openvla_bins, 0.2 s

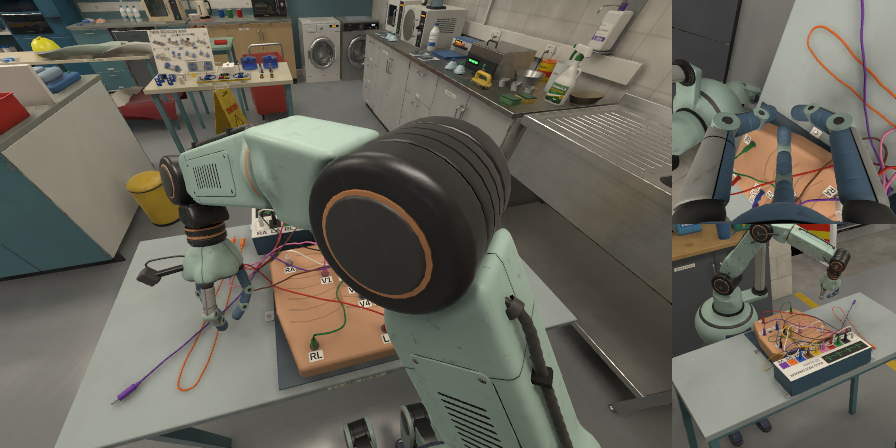R -203 169 458, 6 95 30, -9 -29 95, 20, tips 0 -18 147, 16 9 146, -16 9 147. Base. Head -13 46. Camera 587, 0 -70 -72

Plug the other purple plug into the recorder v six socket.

106 136 127 120 146 147 36 128 128 128 128 128 128 128 128 128 128 128 128 128 128
